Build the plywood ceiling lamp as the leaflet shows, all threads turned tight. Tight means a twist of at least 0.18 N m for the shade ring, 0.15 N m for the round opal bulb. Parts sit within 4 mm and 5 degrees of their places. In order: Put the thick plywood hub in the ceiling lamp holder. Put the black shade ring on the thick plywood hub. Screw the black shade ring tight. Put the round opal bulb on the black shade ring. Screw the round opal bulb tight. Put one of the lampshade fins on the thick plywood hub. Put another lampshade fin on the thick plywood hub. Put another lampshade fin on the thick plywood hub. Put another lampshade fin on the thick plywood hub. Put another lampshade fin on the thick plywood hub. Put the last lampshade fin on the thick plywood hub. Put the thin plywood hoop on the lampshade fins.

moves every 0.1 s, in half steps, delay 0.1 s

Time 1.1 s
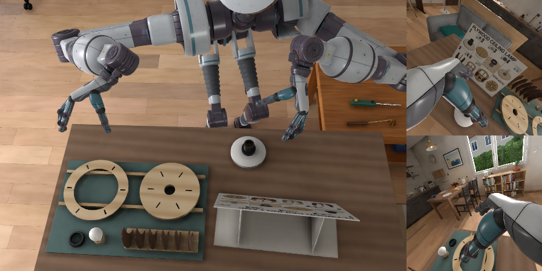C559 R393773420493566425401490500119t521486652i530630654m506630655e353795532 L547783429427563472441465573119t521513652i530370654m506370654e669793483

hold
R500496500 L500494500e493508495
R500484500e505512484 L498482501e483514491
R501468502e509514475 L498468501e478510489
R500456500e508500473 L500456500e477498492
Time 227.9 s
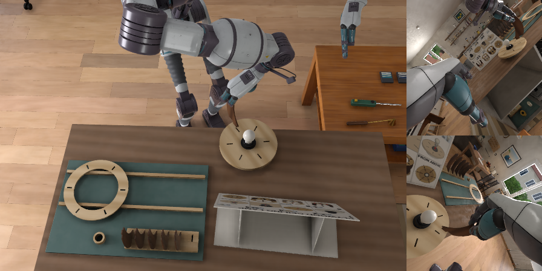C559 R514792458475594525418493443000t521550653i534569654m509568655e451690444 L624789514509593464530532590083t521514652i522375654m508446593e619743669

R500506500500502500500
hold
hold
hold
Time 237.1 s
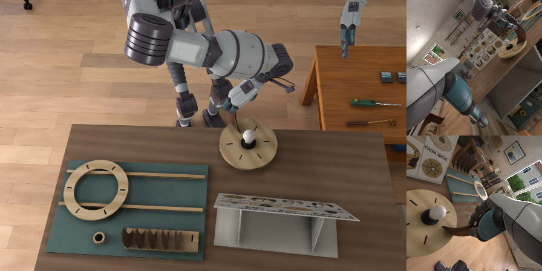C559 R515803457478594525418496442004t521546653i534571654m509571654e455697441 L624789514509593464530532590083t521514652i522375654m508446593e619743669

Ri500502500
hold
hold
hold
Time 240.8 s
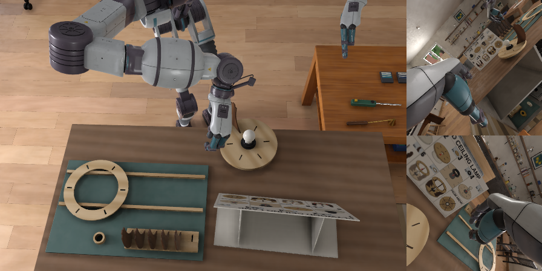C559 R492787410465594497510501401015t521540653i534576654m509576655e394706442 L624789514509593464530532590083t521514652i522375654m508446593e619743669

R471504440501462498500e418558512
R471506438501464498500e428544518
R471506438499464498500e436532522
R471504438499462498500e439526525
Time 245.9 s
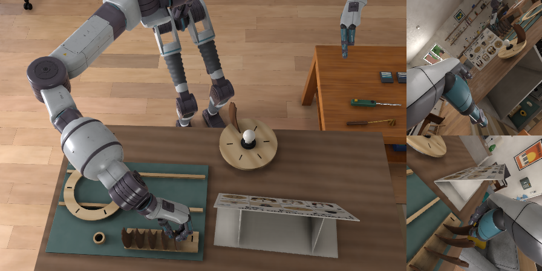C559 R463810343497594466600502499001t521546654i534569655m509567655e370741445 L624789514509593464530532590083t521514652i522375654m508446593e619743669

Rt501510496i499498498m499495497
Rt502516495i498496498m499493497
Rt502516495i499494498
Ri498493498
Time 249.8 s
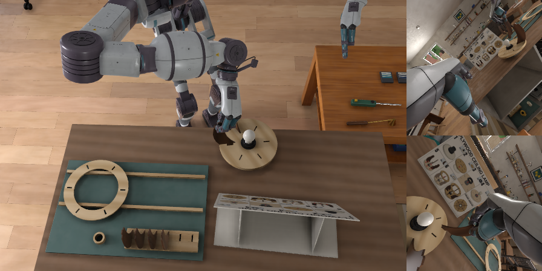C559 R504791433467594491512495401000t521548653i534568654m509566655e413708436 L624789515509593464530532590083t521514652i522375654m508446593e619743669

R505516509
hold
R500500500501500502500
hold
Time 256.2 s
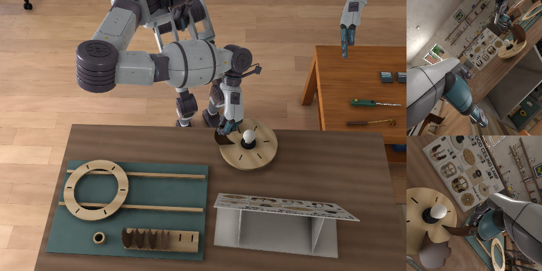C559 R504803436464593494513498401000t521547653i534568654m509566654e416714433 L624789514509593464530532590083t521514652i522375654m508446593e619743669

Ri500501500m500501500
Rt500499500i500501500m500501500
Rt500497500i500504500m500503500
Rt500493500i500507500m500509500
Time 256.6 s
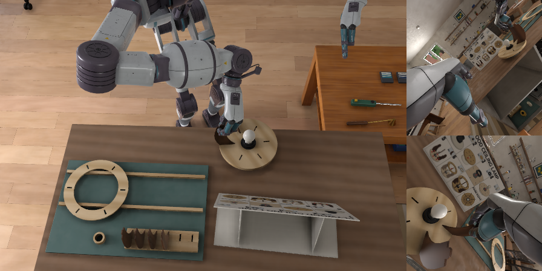C559 R504803436464593494513498401003t521545653i534570654m509568655e417714433 L624789514509593464530532590083t521514652i522375654m508446593e619743669

Rt501494500i500505500
Rt501497500m500505500
hold
hold
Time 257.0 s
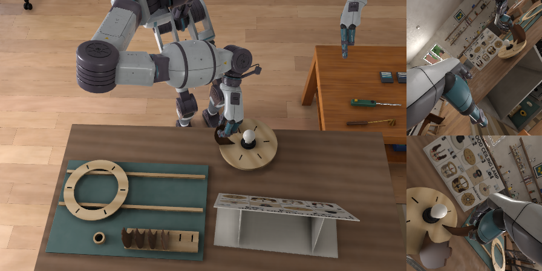C559 R504803436464593494513498401016t521540653i534575654m509576655e417714433 L624789514509593464530532590083t521514652i522375654m508446593e619743669

hold
hold
hold
hold
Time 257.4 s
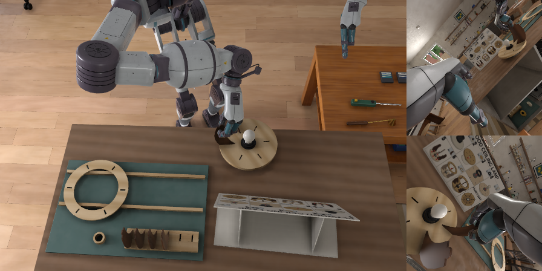C559 R504803436464593494513498401015t522540653i534575654m509576655e417714433 L624789514509593464530532590083t521514652i522375654m508446593e619743669

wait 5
R500478500
R500454500e488474510
R497442497500498500500e479464515
R492442488500494500500e467470516
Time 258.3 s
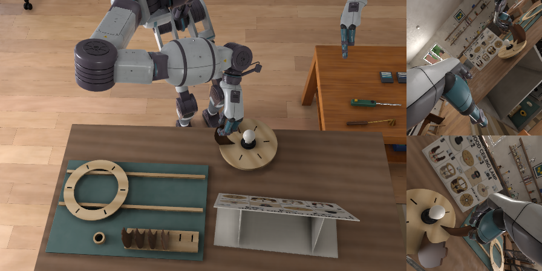C559 R504797436465593494513498401015t522540653i534575654m509576655e414709435 L624789514509593464530532590083t521514652i522375654m508446593e619743669

R479454465500482500500e437484519
R465468440500472500500e406502522
R455482422502464499500e385518527
R449494415502462499500e382532530
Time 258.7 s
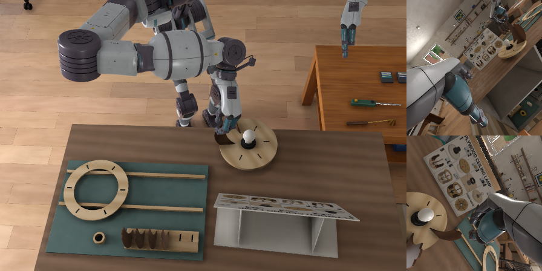C559 R500788428465593490525498403015t522540653i534575654m509576655e403708438 L624789515508593464530532590083t521514652i522375654m508446593e619743669

R449500413500462500500e385538533
R450502413500462500500e393544535
R451504415502460499500e401544539
R450506413501460498500e410542540
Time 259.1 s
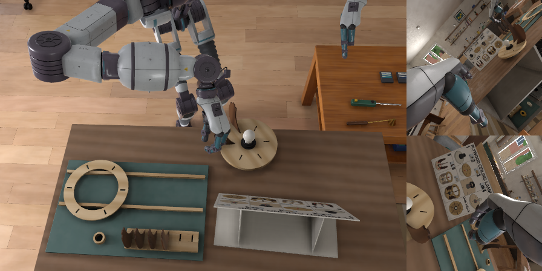C559 R489788408469593481554501416015t522540653i534575654m509576655e375717447 L624789514509593464530532590083t521514652i522375654m508446593e619743669

R449506413499462498500e422538538
R449506413499462498500e433538535
R449508413502460499500e445532531
R450508411502460499500
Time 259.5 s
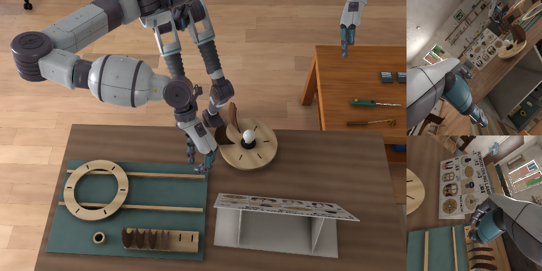C559 R480789391475593474574501432015t522540653i534575654m509576655e364723453 L624789514509593464530532590083t521514652i522375654m508446593e619743669

R450508413502462499500
R450508413499462498500
R450508413499462498500
R449510413500462500500e501516496
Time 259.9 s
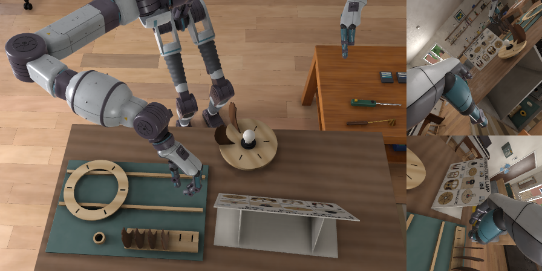C559 R469790373483594469590502456015t522540653i534575654m509576655e357728456 L624789514509593464530532590083t521514652i522375654m508446593e619743669

R450512413501462502500e514514485
R454514416500462500500e521520479
R458520425500464500500
R466524437500470500500
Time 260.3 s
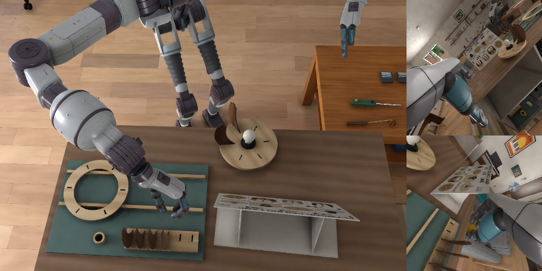C559 R459793354493594466599502483015t522540653i534575654m509576655e359732454 L624789514509593464530532590083t521514652i522375654m508446593e619743669

R477528459501482502500
R487526479501490502500
R496514493
R499504498498500501500
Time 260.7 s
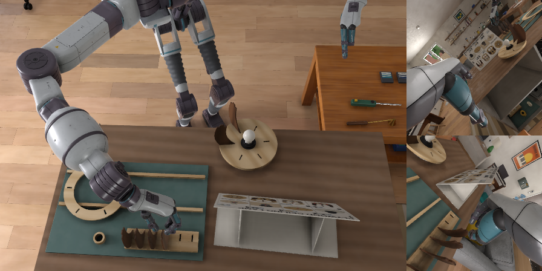C559 R453799344498594466600502500015t522540653i534575654m509576655e364738449 L624789514509593464530532590083t521514652i522375654m508446593e619743669

hold
hold
hold
hold
hold
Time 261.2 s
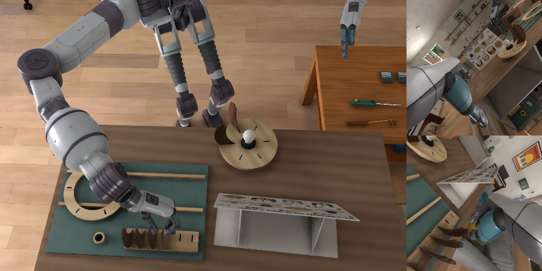C559 R453799344498594465600502499015t522540653i534575654m509576655e364737449 L624789514509593464530532590083t521514652i522375654m508446593e619743669

hold
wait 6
R498516499
R498532499502500499500
R498542499e502510499
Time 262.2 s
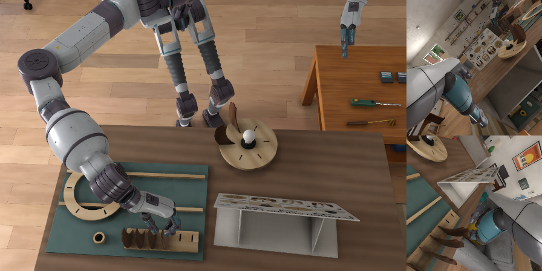C559 R453801344497594466600502499015t522540653i534575654m509576655e364738449 L624789515509593464530532590083t521514652i522375654m508446593e619743669

R499542498e501508498
R500536500e500508500
R500530500
R500516500
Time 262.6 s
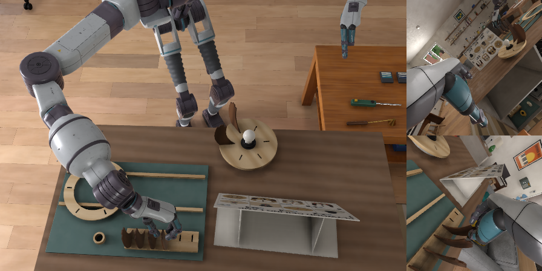C559 R453809344498594466600502499015t522540653i534575654m509576655e364740449 L624789514509593464530532590083t521514652i522375654m508446593e619743669

hold
hold
Rt500501500i500499500m500498500
Rt500505500i500496500m500494500
hold
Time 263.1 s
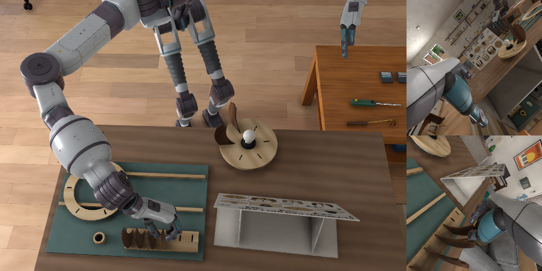C559 R453810344498594466600502499013t522541653i534574654m509574655e365741448 L624789514509593464530532590083t521514652i522375654m508446593e619743669

Rt500504500i500495500m500494499
Rt500504500i500495500m500494499
Rt500504500i500495500m500495500
Rt500504500i500495500m500496500
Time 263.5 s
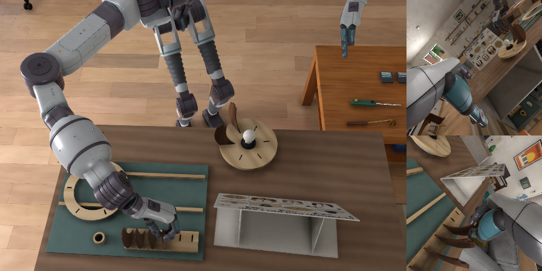C559 R453810344498594466600502499002t522545653i534569655m509567654e365741448 L624789514509593464530532590083t521514652i522375654m508446593e619743669

Rt500503499i499499499m500499499
Rt501509497i499497498m499497498
Rt501514495i498495498m499495497
Rt501515495i498494498m499494497
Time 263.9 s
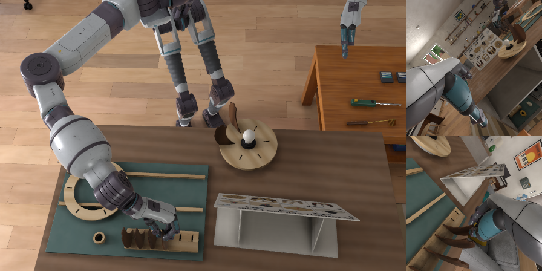C559 R453810344498594466600502499000t522547653i534568654m509567654e365741448 L624789514509593464530532590083t521514652i522375654m508446593e619743669

Ri498492497m499493496
hold
R502500499
Ri499493498m500493497
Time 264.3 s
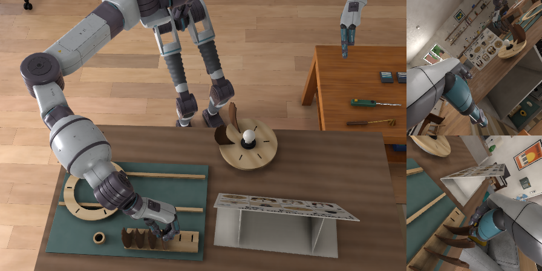C559 R453810344498594466600502499000t521547653i533567654m508566654e365741448 L624789514509593464530532590083t521514652i522375654m508446593e619743669

hold
hold
hold
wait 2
R501478502
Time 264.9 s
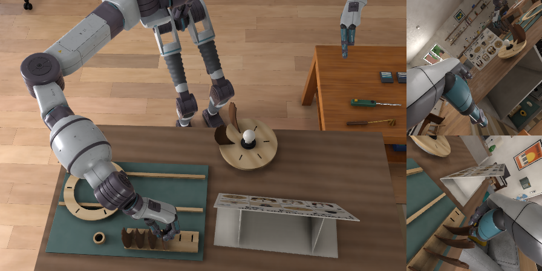C559 R453810344498594466600502499000t521547653i534567655m509566654e365741448 L624789514509593464530532590083t521514652i522375654m508446593e619743669

R503456503500502500500
R513446515500504500500
R529450533500506500500e489476512
R548456554498508499500e484472515
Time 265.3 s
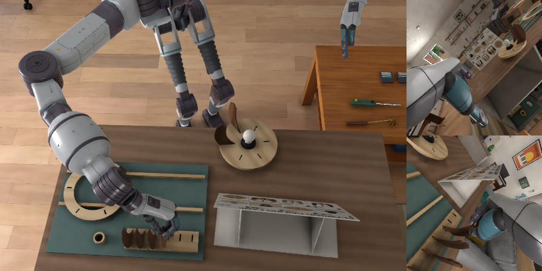C559 R455802346497594466600502497000t521547653i534567655m509566654e363737450 L624789514509593464530532590083t521514652i522375654m508446593e619743669

R563468571498510499500e486470515
R572476578500512500500e493470511
R573484580500512500500e498472507
R573486582499510498500e503474503
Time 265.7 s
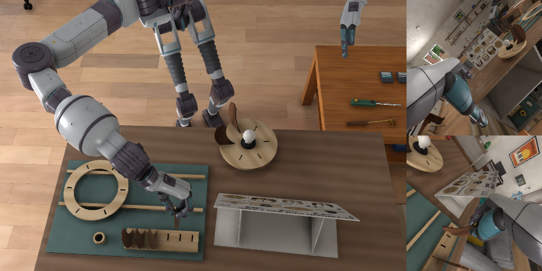C559 R469795361495594466599502489000t521547653i534567655m509566654e361731452 L624789515509593464530532590083t521514652i522375654m508446593e619743669

R573486582499510498500
R573486582499512498500
R573488582499512498500e520472492
R573490582499512498500e528472487
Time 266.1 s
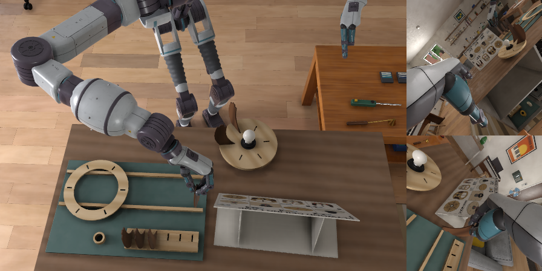C559 R483793376493593465598501482000t521547653i534567655m509566654e363727452 L624789514509593464530532590083t521514652i522375654m508446593e619743669

R573490582499512498500e537474483
R573490580499512498500e542472481
R573490580499510498500e550470479
R573494580499510498500
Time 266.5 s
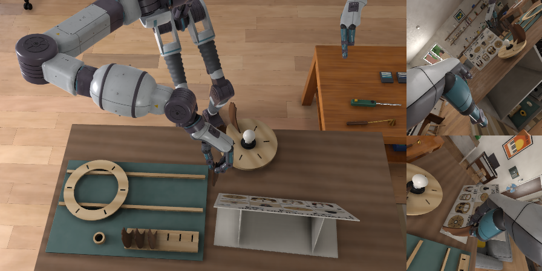C559 R500790396490593465596499472000t521547653i534567655m509566654e373719447 L624789514509593464530532590083t521514652i522375654m508446593e619743669

R572496578499512498500
R563504569500510500500
R550512556500508500500e556482479
R532518536e537494485
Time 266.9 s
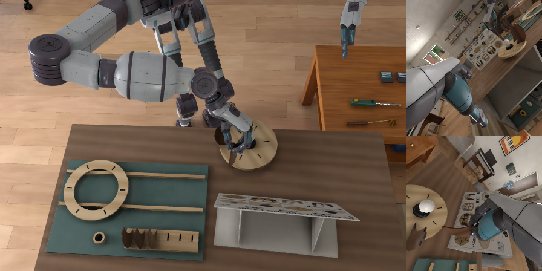C559 R513790410488593465594499465000t521547653i534567655m509566654e383717443 L624789514509593464530532590083t521514652i522375654m508446593e619743669

R517522520500502500500e522502489
R504516507e513506494
hold
R500500500
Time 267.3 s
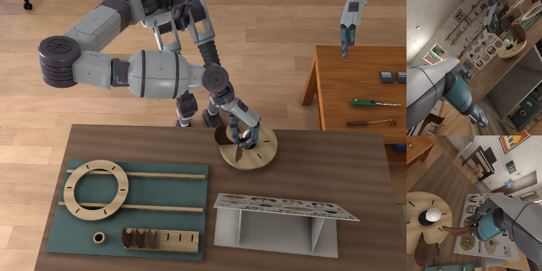C559 R518794416487593466593499463000t521547653i534567655m509566654e389716440 L624789514509593464530532590083t521514652i522375654m508446593e619743669

hold
hold
hold
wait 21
R498508501501504498500
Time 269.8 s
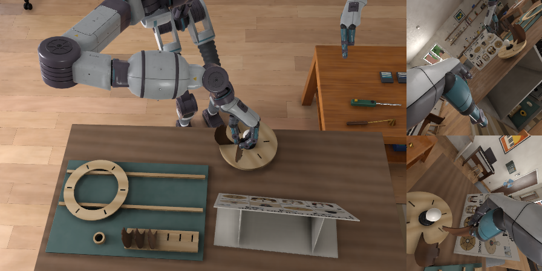C559 R518794416487593466593499463000t521547653i534567655m509566654e389716440 L624789514509593464530532590083t521514652i522375654m508446593e619743669

R495516504503506497500
R493518504503506497500
R494514502503504497500
R498512501
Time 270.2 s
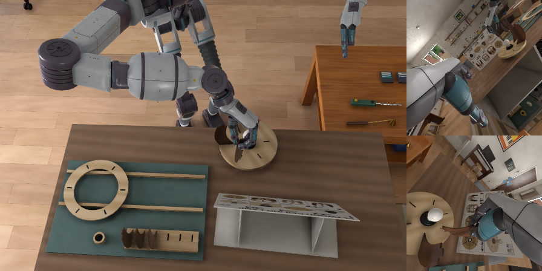C559 R517796416488594468591498459000t521547653i534567655m509566654e388718440 L624789514509593464530532590083t521514652i522375654m508446593e619743669

R499508498
R501506498
R501504498
R501504498
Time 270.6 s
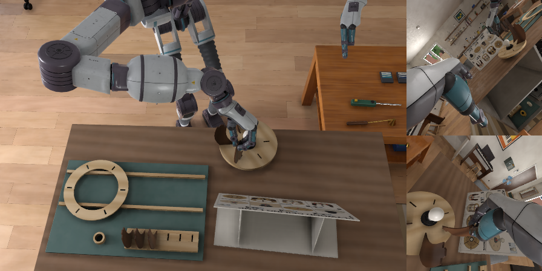C559 R517798416488594469591498459000t521547653i534567655m509566654e388720440 L624789514509593464530532590083t521514652i522375654m508446593e619743669

R501504498
R500506500
R500508500
hold
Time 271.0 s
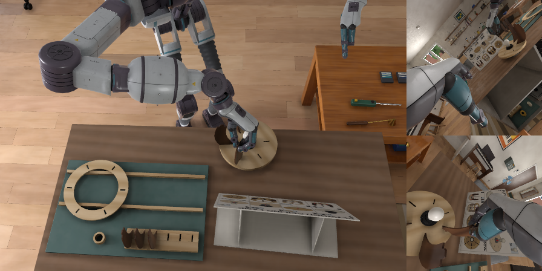C559 R517799416488594469591498459000t521547653i534567655m509566654e388720439 L624789514509593464530532590083t521514652i522375654m508446593e619743669

hold
hold
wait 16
R501506502
R501512502
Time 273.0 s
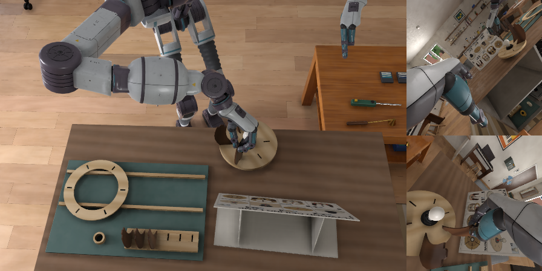C559 R517800416488594469591498459000t521547653i534567655m509566654e388721439 L624789514509593464530532590083t521514652i522375654m508446593e619743669

R501514502
R501512502t501510497i499495498m499494497
Rt500503499i500498499m500498499e502498499
R500502500t500499500i500501500m500501500
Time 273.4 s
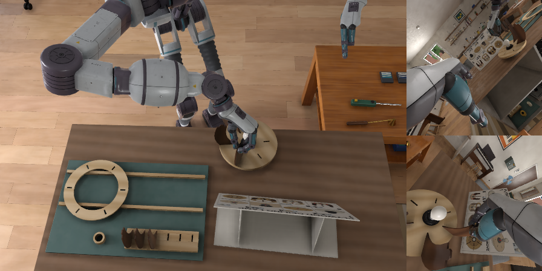C559 R517803416488594469591498459000t521547653i534567654m509566654e388722439 L624789514509593464530532590083t521514652i522375654m508446593e619743669

hold
Ri500501500m500501500
Rt500499500i500501500m500501500
Rt500497500i500503500m500503500
Rt500493500i500508500m500509500
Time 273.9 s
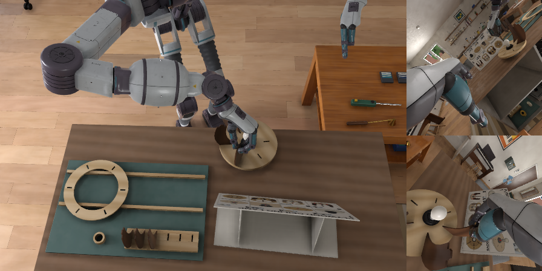C559 R517803416488594469591498459003t521545653i534569655m509568654e388722439 L624789514509593464530532590083t521514652i522375654m508446593e619743669

Rt500495500i500506500m500507500
Rt500498500
hold
hold
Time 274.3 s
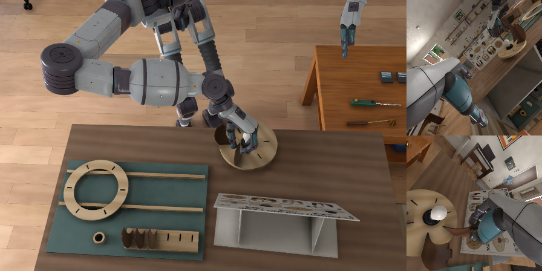C559 R517803416488594469591498459015t521540653i534575655m509575654e388722439 L624789514509593464530532590083t521514652i522375654m508446593e619743669

hold
hold
R500478500
R500454500
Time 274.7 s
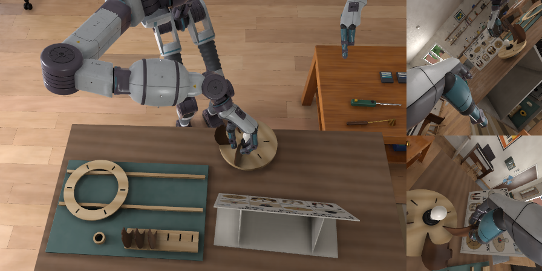C559 R517803416488594469591498459015t521540653i534575655m509575654e388722439 L624789514509593464530532590083t521514652i522375654m508446593e619743669

R495442497e490470514
R488444489e482472516
R468454470500496500500e461486522
R447468449502490501500e440500529
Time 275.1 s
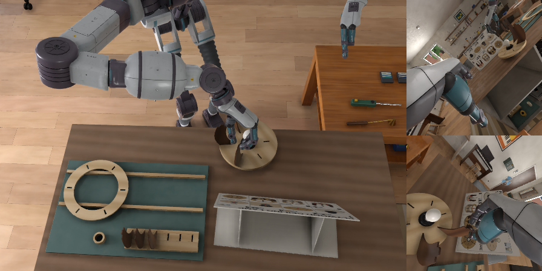C559 R516790414489594468591497460015t521540653i534575655m509576654e383716443 L624789515509593464530532590083t521514652i522375654m508446593e619743669

R427484432502488501500e431512534
R420496424501488502500e430526532
R420502422501488502500e436530530
R420504424501488502500e444526530
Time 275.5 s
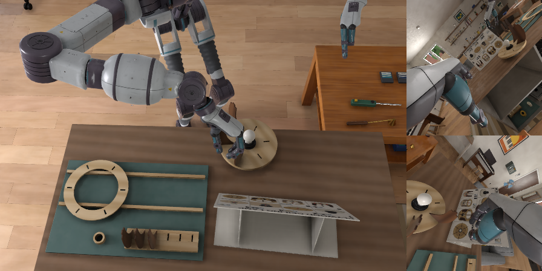C559 R500788400490594468595499468015t521540653i534575655m509576654e369721449 L624789514509593464530532590083t521514652i522375654m508446593e619743669

R420506424501488502500e450526528
R420506424501488502500e459526523
R420506422501488502500e468524518
R420508422500488500500e472522517
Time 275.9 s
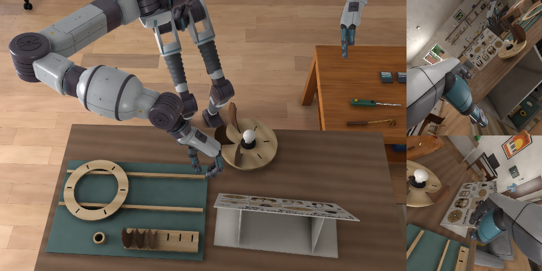C559 R485789386492594468597500476015t521540653i534575655m509576654e361725454 L624789514509593464530532590083t521514652i522375654m508446593e619743669

R420510424499488502500
R420508424499488502500
R420510424501488502500
R420512422501486502500e498518499
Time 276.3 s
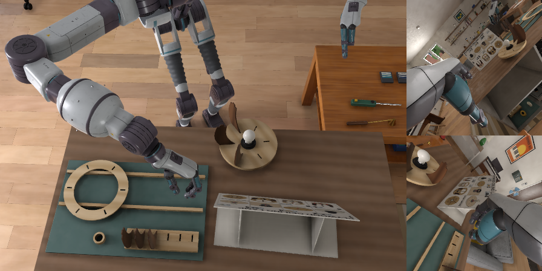C559 R465791367495594467599500486015t521540653i534575655m509576654e356732457 L624789514509593464530532590083t521514652i522375654m508446593e619743669

R422514423499486502500e505510494
R428514428499488502500
R437520438499490502500
R449526451499492502500
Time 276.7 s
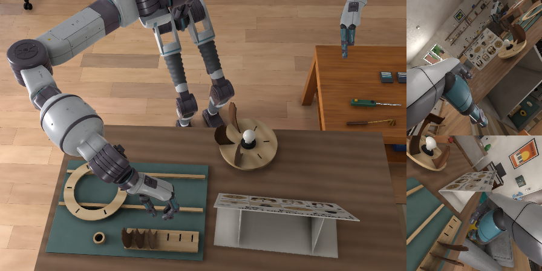C559 R451793353497594467600501495015t521540653i534575655m509576654e356734455 L624789514509593464530532590083t521514652i522375654m508446593e619743669

R467528468
R482526482
R494516494
R498504499500500500500
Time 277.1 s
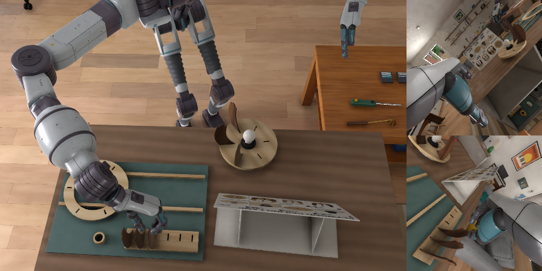C559 R443799345498594466600502498015t521540653i534575655m509576654e358738453 L624789514509593464530532590083t521514652i522375654m508446593e619743669

hold
hold
hold
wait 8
R502514499
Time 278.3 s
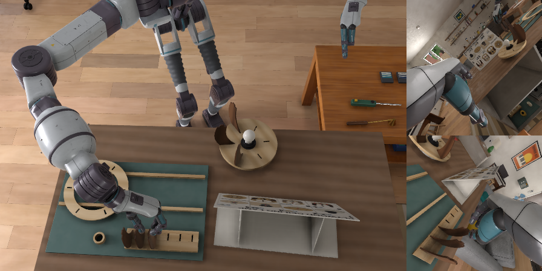C559 R443799345498594466600502498015t521540653i534575655m509576654e358738453 L624789514509593464530532590083t521514652i522375654m508446593e619743669

R501530498500498500500e505502496
R499540498
R499538498
R500536500
